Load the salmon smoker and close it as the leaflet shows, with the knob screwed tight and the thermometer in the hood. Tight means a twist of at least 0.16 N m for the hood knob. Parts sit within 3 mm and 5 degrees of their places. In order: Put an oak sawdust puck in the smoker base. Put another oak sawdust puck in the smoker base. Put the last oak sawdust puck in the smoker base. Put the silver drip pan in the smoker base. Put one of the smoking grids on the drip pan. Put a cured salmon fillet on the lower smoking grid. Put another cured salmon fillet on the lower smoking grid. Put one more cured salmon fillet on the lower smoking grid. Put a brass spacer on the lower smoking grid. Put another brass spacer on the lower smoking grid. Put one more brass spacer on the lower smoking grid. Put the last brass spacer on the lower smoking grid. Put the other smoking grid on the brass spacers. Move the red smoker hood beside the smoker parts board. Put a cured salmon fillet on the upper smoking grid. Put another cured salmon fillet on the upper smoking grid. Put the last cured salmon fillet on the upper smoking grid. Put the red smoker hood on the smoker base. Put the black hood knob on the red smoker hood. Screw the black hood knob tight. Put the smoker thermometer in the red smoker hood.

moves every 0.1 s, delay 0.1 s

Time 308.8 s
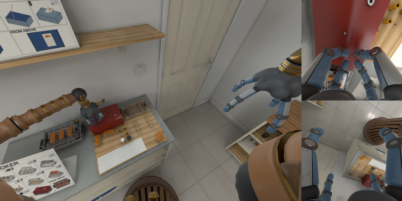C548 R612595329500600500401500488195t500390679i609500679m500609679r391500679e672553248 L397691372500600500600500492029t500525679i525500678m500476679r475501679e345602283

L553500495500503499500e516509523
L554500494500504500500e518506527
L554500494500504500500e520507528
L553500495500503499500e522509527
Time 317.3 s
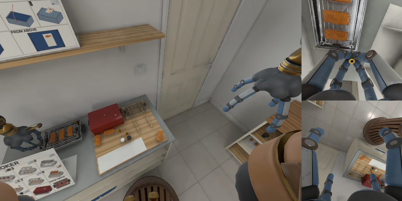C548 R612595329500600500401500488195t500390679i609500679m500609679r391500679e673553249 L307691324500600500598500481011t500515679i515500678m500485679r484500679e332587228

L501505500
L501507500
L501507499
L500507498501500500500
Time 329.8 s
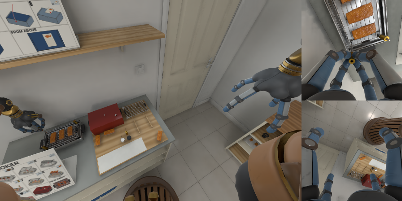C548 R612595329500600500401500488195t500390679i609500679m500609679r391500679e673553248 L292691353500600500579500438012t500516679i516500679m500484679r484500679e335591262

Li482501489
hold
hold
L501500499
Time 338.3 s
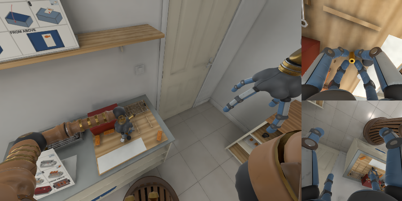C548 R612595329500600500401500488195t500390679i609500679m500609679r391500679e672553248 L451717356500600500600500500030t500525679i525500679m500475679r475500679e367627298

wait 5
Lt500495500i496500500m500504500r504500500
Li495500500
Lt500494500m500505500r505500500
Lt500494500i495500500m500505500r505500500
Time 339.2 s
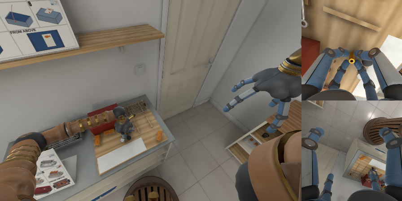C548 R612595329500600500401500488195t500390679i609500679m500609679r391500679e672553248 L452717356500600500600500500024t500521679i523500679m500478679r477500679e367627298

Lt500495500i495500500m500505500r505500500
Lt500494500i495500500m500505500r505500500
Lt500498500i495500500m500505500r505500500
Lt500500499i499500500m500500499r505500500
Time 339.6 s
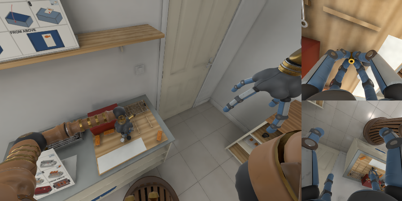C548 R612595329500600500401500488195t500390679i609500679m500609679r391500679e672553248 L452717356500600500600500500014t500516680i518500679m500482679r483500679e367627298

Lt500494497i494500497m500507496r506500497
Lt500489494i487500492m500513492r512500492
Lt500485492i481500488m500519489r517500488
Lm500519489r517501489
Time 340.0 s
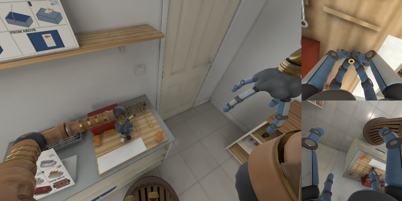C548 R612595329500600500401500488195t500390679i609500679m500609679r391500679e672553248 L452717356500600500600500500011t500514679i516500679m500483679r485499679e367627298

L499494499t500488493i483500490
L499483499
L496471499
L489460498500499500500e487481501
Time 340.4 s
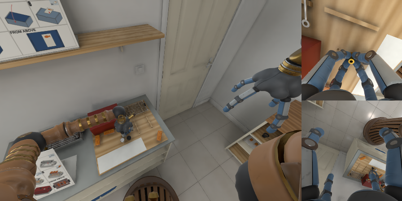C548 R612595329500600500401500488195t500390679i609500679m500609679r391500679e672553248 L452714356500600500600500500011t500514679i516500678m500484679r485499678e367626298

L479458497500498500500e480477496
L465466495500497500500e475480484
L454477495499496500500e472483474
L448486495499496500500e473485470
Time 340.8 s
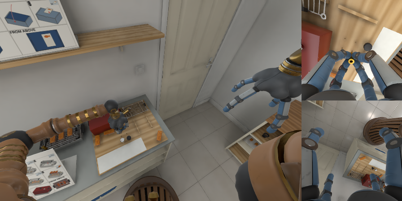C548 R612595329500600500401500488195t500390679i609500679m500609679r391500679e672553248 L442697355500600501600500503011t500514679i516500678m500484679r485499678e358617294

L446491494499496500500e475487467
L446493493499495500500e478487467
L446493494500495500500e480486467
L447493494500495500500e482487468
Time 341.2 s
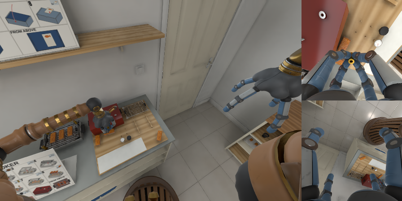C548 R612595329500600500401500488195t500390679i609500679m500609679r391500679e672553248 L419692353500600500600500510011t500514679i516500678m500484679r485499678e347611279

L447492494500495501500e485487471
L447492494500496501500e487487472
L447492494500496500500e489488473
L446492494500495500500e490488474
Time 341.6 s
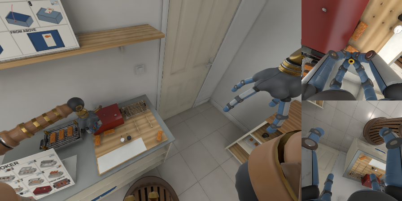C548 R612595329500600500401500488195t500390679i609500679m500609679r391500679e672553248 L396689351500600500599500517011t500514679i516500678m500484679r485499678e339605264

L447493494500495501500e491487476
L447493494500495501500e493489479
L448494494500495500500e495491481
L451499494500496500500e497495484
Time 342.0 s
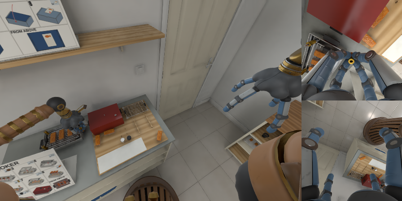C548 R612595329500600500401500488195t500390679i609500679m500609679r391500679e673553249 L372686349500600500597500524011t500514679i516500678m500484679r485499678e335600252

L460505495500497501500e498497489
L476514497500498501500
L491515499
L499508499
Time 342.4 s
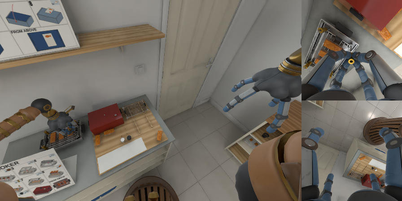C548 R612595329500600500401500488195t500390679i609500679m500609679r391500679e673553249 L355689347500600500596500529011t500514679i516500678m500484679r485499678e335599247

hold
hold
hold
hold
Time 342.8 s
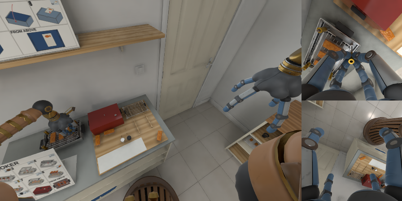C548 R612595329500600500401500488195t500390679i609500679m500609679r391500679e673553248 L354691347500600500596500529011t500514679i516500678m500484679r485499678e335600247

hold
hold
L501500500
hold
hold
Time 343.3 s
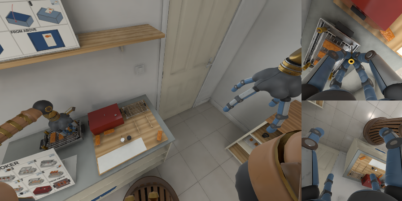C548 R612595329500600500401500488195t500390679i609500679m500609679r391500679e673553249 L355691347500600500596500529011t500514679i516500678m500484679r485499678e335600247

hold
L501500498
L501502497
L501505498i483499490r516501491
L500507499
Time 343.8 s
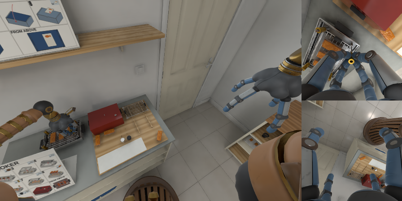C548 R612595329500600500401500488195t500390679i609500679m500609679r391500679e673553249 L355692347500600500596500529011t500514679i516500678m500484679r485499678e335601247

L500508499
L500508499
L500511499
L500515499e503507503
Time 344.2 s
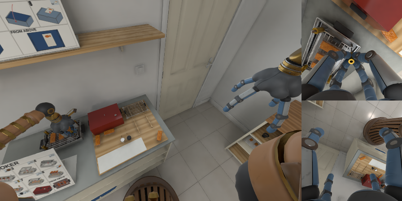C548 R612595329500600500401500488195t500390679i609500679m500609679r391500679e673553249 L355696347500600500596500529011t500514679i516500678m500484679r485499678e336603247

L501519499e503508503
L501521499e504510503
L500517499e504509502
L500511499e503506502
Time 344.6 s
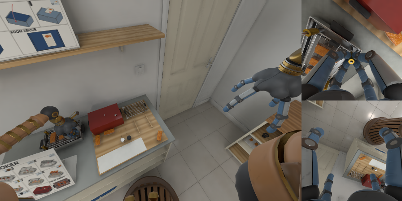C548 R612595329500600500401500488195t500390679i609500679m500609679r391500679e673553248 L355705347500600500596500529011t500514679i516500678m500483679r485499678e337607248

L501505498e501503501
hold
L500499499
hold
Lt500491495i487500492m500514492r512501493
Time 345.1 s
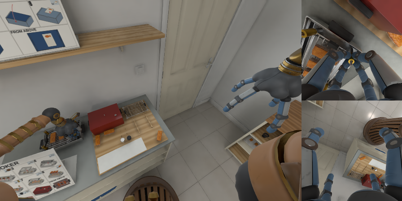C548 R612595329500600500401500488195t500390679i609500679m500609679r391500679e673553248 L355708347500600500596500529011t500514679i516500678m500483679r485499678e338609248

Lt500497499i495500498m500505498r504500498
Lt500501500i501500500m500499500r499500500
Lt500501500i501500500m500499500r499500500
Lt500502499i502500499m500498499r498500499
Lt500502499i502500499m500498499r498500499
Lt500507500i506500500m500494500r494500500
Lt500508500i507500500m500493500r493500500
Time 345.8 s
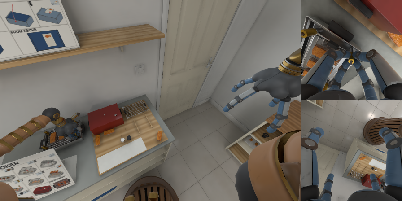C548 R612595329500600500401500488195t500390679i609500679m500609679r391500679e673553249 L355708347500600500596500529016t500517679i518500678m500481678r482499678e338609248

Li505500501m500495501r494501501
hold
hold
hold
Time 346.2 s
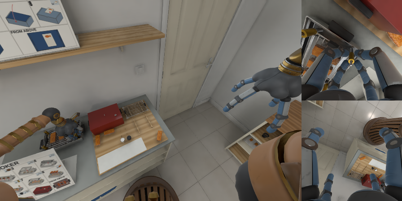C548 R612595329500600500401500488195t500390679i609500679m500609679r391500679e673553249 L355708347500600500596500529030t500525679i524500679m500475679r476500679e338609248

L501487499
L503474501
L510465506500503499500e494482507
L520462512500507499500e495480516
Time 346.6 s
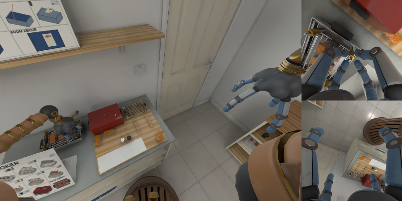C548 R612595329500600500401500488195t500390679i609500679m500609679r391500679e673553249 L356700348500600500596500528030t500525679i525500679m500475679r475500679e337606247

L531471520500512500500e499486528
L539484527500515500500e504494538
L544494529499515500500e508499543
L545497529500516500500e511499545
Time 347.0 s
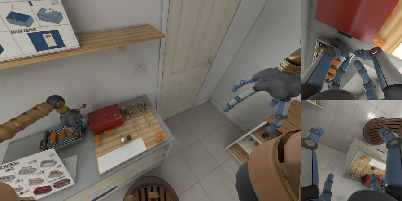C548 R612595329500600500401500488195t500390679i609500679m500609679r391500679e672553249 L373690359500600500600500507030t500525679i524500679m500475679r475500679e337600263

L545498529500516500500e513500544
L544497529500516500500e515500544
L544498528501516499500e517500543
L544498528501516499500e520499543
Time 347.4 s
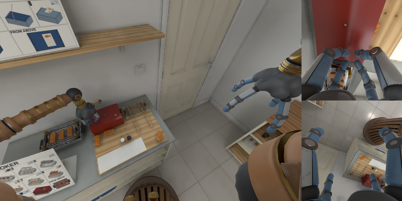C548 R612595329500600500401500488195t500390679i609500679m500609679r391500679e672553248 L391689371500600500599500484030t500525679i525500679m500475679r475500679e342600278

L544498529500516500500e523499544
L544498529501516500500e525499543
L544498529501516500500e527499541
L543497529501516499500e529499540
